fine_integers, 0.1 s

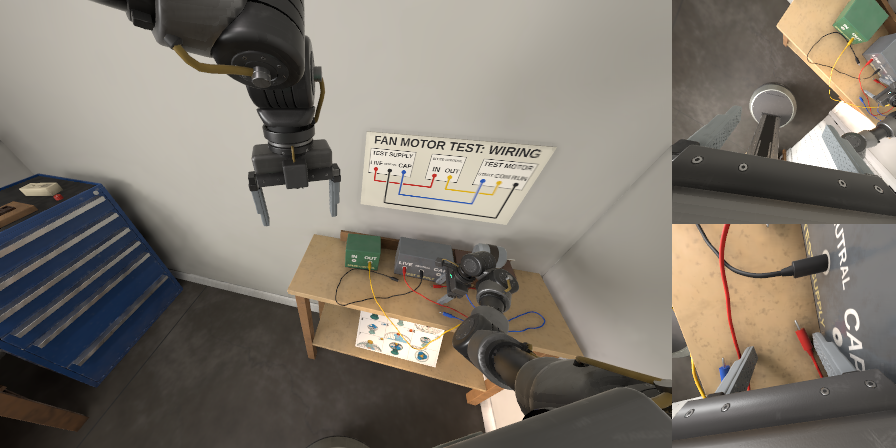R 517 -515 18, 19 19 -96, 88 -47 8, 76. L 456 -26 525, 0 0 -100, 0 -100 0, 110. Camera 132 -19 771, 74 -17 -65, -22 -98 0
51689,-51476,1767,-26018,-15854,-4050,7625,45626,-2632,52499,-31412,-5,4,11000

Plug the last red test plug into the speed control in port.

51453,-51337,1587,-25816,-15647,-3720,3902,45675,-2649,52483,-31409,-2,9,11000
